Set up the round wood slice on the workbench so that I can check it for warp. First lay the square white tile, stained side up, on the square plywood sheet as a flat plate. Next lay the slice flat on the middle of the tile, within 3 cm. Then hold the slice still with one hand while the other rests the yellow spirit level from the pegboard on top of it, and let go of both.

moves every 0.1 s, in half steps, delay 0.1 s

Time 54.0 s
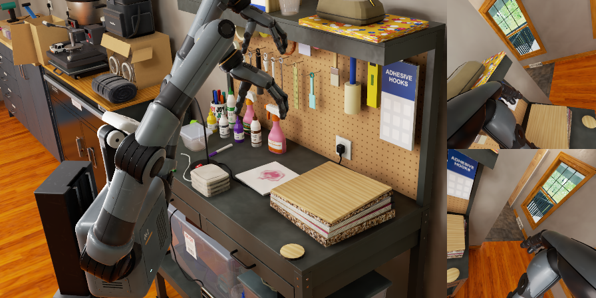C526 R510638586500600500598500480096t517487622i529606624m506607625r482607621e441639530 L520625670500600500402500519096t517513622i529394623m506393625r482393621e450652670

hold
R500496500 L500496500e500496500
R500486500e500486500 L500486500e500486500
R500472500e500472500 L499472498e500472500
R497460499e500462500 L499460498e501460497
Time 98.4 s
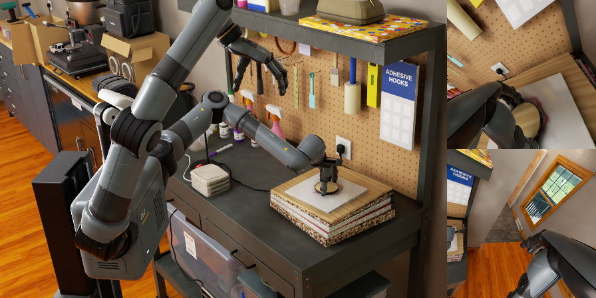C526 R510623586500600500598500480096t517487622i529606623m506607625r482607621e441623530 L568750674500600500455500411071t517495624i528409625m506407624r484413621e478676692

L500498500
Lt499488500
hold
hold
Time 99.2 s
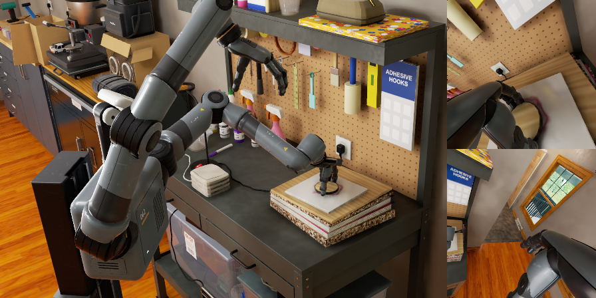C526 R510623586500600500598500480096t517487622i529606623m506607625r482607621e441623530 L567750674500600500455500411071t516495624i528409625m506407624r484413621e477676692

Lt500501500r500498500
Lt500501500i500498500m500498500r500497500
Lt500502500i500497500m500497500r500497500
Lt500507500i501494500m500494500r499493500
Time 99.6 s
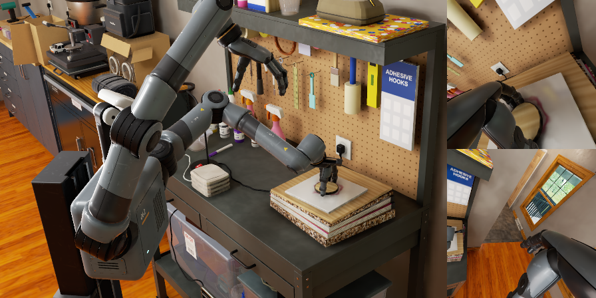C526 R510623586500600500598500480096t517487622i529606623m506607625r482607621e441623530 L567750674500600500455500411075t516497624i528407625m506405624r484411621e477676692

Lt501511499i501491500m500491500r499487500
Lm500495500
hold
Lt500502500
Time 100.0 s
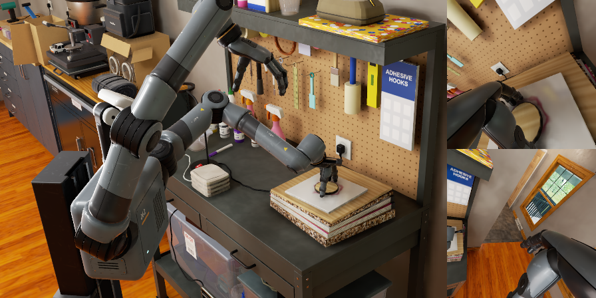C526 R510623586500600500598500480096t517487622i529606623m506607625r482607621e441623530 L567750674500600500455500411094t517507623i529397625m506397624r483399621e477676692

hold
hold
hold
hold
Rt517509502i501507497m500503500r500501500
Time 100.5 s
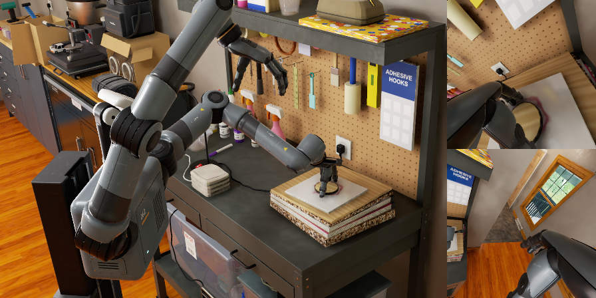C526 R510623586500600500598500480096t517487622i529606623m506607625r482607621e441623530 L567750674500600500455500411096t517509623i529397625m506397624r482398621e477676692

Rt548538497i502518491m500516497r499508497
Rt559568480i503530480m500531489r498520491
Rt537587460i503528478m500531486r497525486
Rt495580455m500527482r497525482
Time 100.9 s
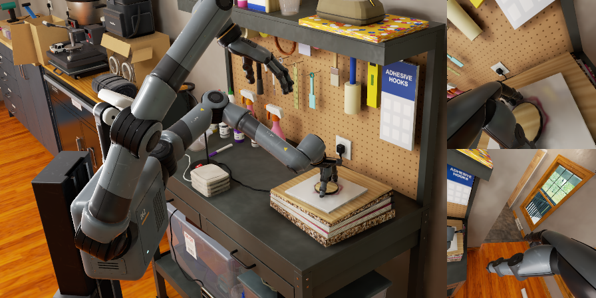C526 R510623586500600500598500480077t575536612i532630610m506631618r481622615e441623530 L567750674500600500455500411096t517509623i529397625m506397624r482398621e477676692

Rt478551471i501506494m500514489r498516487
Rt486517491i500503497m500506494r499506495
Rt493502502i500498502m500495504r500499501
Rt495493510i499488511m500447522r503471517
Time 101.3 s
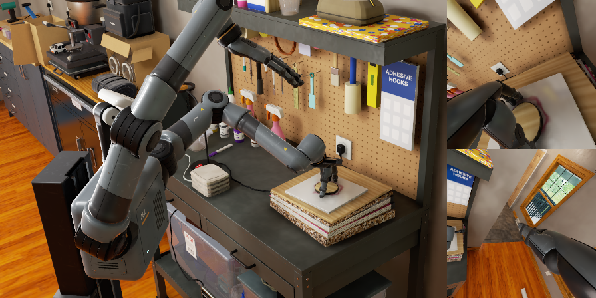C526 R510623586500600500598500480030t564599576i533642598m506650605r479641601e441623530 L567750674500600500455500411096t517509623i529397625m506397624r482398621e477676692

Rt487487515i497478517m500402500r507421512
Rt479482515i498479515m500405458r508403471
Rt478485509i498485509m500447444r505434445
Rt486491503i499491505r501477452
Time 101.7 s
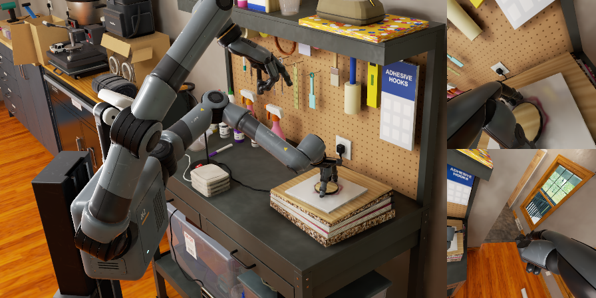C526 R510623586500600500598500480000t546584593i531619616m506544590r487545596e441623530 L567750674500600500455500411096t517509623i529397625m506397624r482398621e477676692

Rt494495502i499493503r500498480
Rt497498500m500500493r500500494
Rt498499501m500501495r500500495 L500498500t500495500i500502500m500503500r500502500
L500486500t500490500i499508500m500509500r501508500
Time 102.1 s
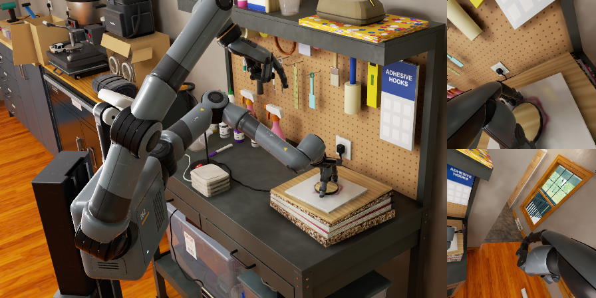C526 R510623586500600500598500480000t536577595i530611620m506540567r487537562e441623530 L567750674500600500455500411095t517509623i529397625m506397624r482398621e477676692

Rt500500499r500500498 L500470500t500487500i499512500m500512500r501511500
Rt500500499 L501450502504504500500t500488500i499511500m500512500r501511500
R500502500 L504434505511508502500t500494500i499511500m500511500r501511500
R502510506500498500500 L509426507520516501500t500494500i500504500m500505500r500504500
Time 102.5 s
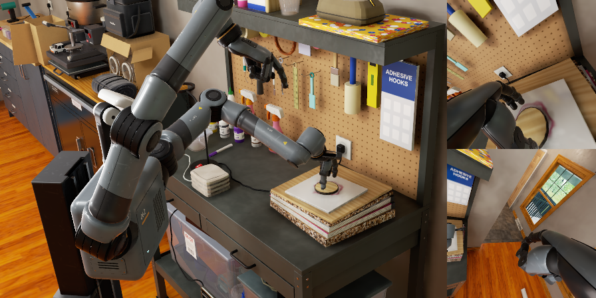C526 R510623586500600500598500480000t535577594i530610620m506540565r487537560e441623530 L568742675500600502453502412067t517494623i527411625m506411624r484410621e476675692

R507522512501494497500 L515426512527524503500i500504500m500504500r500504500
R515542522502488495500 L520432514536530504500t500495500i500501500m500501500
R521562533502484493500 L523438517541534502500t500489500i500505500m500503500
R527580543503480490500 L523444517544536503500t500499500i500501500m500501500e494488500
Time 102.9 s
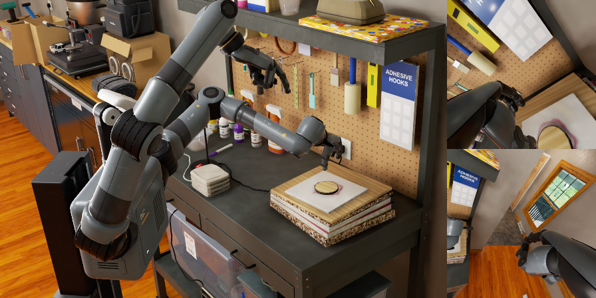C526 R513630590503600501599497486000t535577594i530610620m506540565r487537560e442624528 L572726678501597525437520425056t517489623i527416625m506416624r484415621e476673692

R531592550505476490500 L522446520544536503500t500503500
R531598555505474490500 L522444520544538503500
R531600555505474490500 L521444522544538503500
R531602555505474490500e528520494 L521444522543538501500
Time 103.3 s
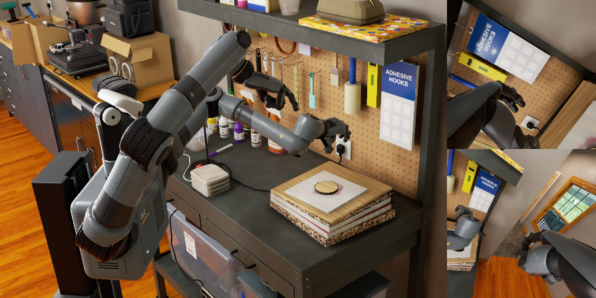C526 R520650601510599504599490504000t535577594i530610620m506540565r487537560e447627522 L577714683510584553419538456056t517489624i527417625m506417624r484416621e474671693

R531602555504474488500 L519444523544536503500
R533600554504474488500 L519446523542536504500
R533598554505474490500 L521446522541538502500
R533600554505476490500 L522446524543538501500
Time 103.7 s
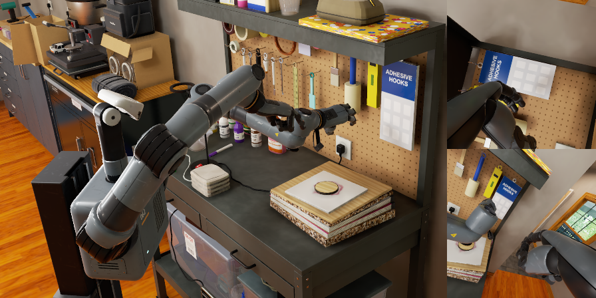C526 R527671613516598509596482523000t535577594i530610620m506540565r487537560e454632522 L582701688527564572411545494056t517489623i527417625m506417624r484416621e469671696

R533602554504476488500 L521446527544538503500
R533602554504474488500e540534528 L519446527544538503500
R533600554504474488500e540538532 L519444527543538501500
R533600554504474488500e541546536 L519444527541536502500
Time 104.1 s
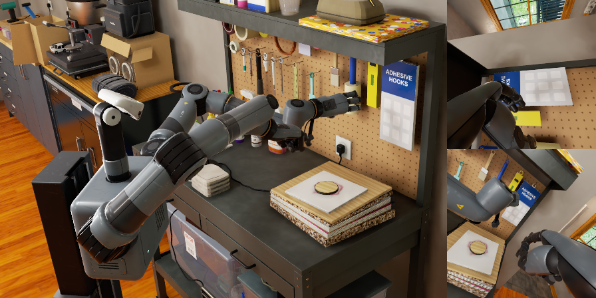C526 R535693625522596515588474540000t535577594i530610620m506540565r487537560e464639527 L588688694548539579414538534056t517489623i527417625m506417624r484416621e462672700

R535602553504474488500 L519446527542538504500
R537600553504474488500 L521444528542538504500
R535594549504476488500 L521448527539536502500
R526566535504484492500 L513464519528526500500
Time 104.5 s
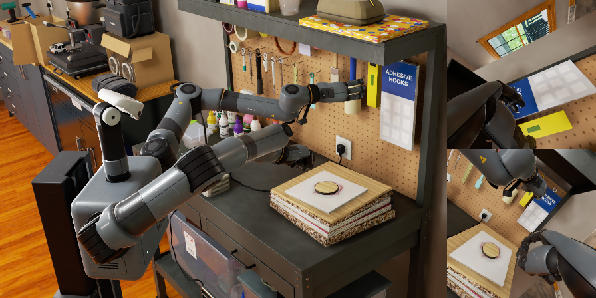C526 R542715637526594521576466555000t535577594i530610620m506540565r487537560e473651535 L593675700569515571428520566056t517489623i527417625m506417624r484416621e456672702

R516538520502492495500 L506480511513514501500
R510522511 L502486506506508500500
R508520510501498497500 L501484502506506500500
R510518511501496497500 L503488503506506500500
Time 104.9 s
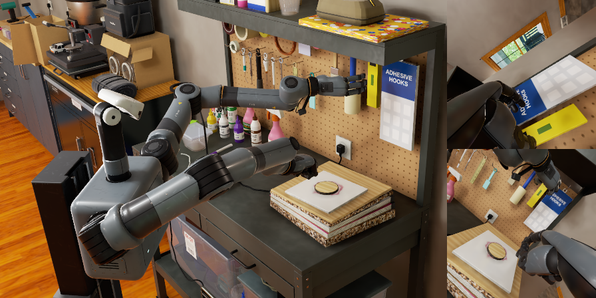C526 R546723641527593524572464559000t535577594i530610620m506540565r487537560e477660540 L595671702576508564435512575056t517489623i527417625m506417624r484416621e455672702

R511520513501496497500 L506490504506506500500
R511522513501496497500 L506492504507508502500
R510522511 L505488502508508499500
R509522512501496497500 L502492506506506500500e506518504
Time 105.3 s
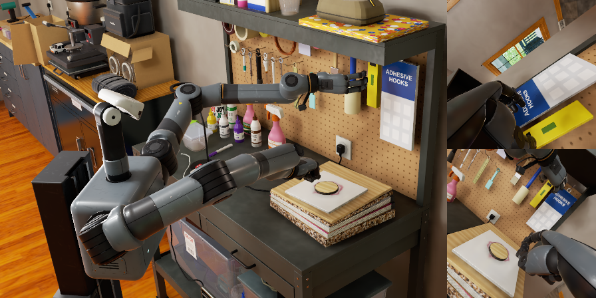C526 R548728644528593525569462561000t535577594i530610620m506540565r487537560e479664542 L596668702579505561439507579056t517489623i527417625m506417624r484416621e456672702

R514524514 L502492506507506502500e507526506
R515530518 L503492507507508502500e507530506
R518532521500498500500 L503490509507508502500e508530505
R518532521 L501490508506506500500
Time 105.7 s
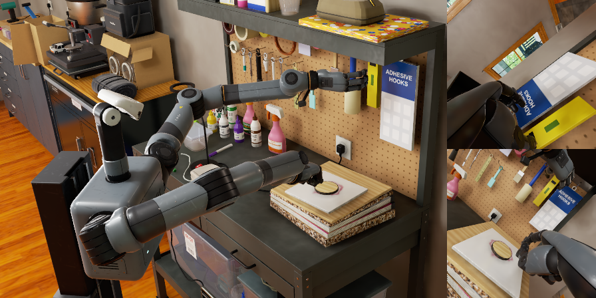C526 R551734647528592526568461562000t535577594i530610620m506540565r487537560e481671545 L597666703582502557443502582056t517489623i527417625m506417624r484416621e457676703

R519530516501498497500 L500492504
R516522513 L499496498502502499500
R507512506
R503504501 L500498500
